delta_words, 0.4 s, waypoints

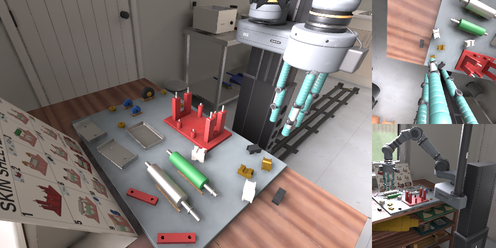R 238 268 377, 0 100 1, -98 0 -18, 45. Base. Camera 467, 2 60 80, 100 -3 0

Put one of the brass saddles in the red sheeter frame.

R down 93 tipaway 0 B500500500
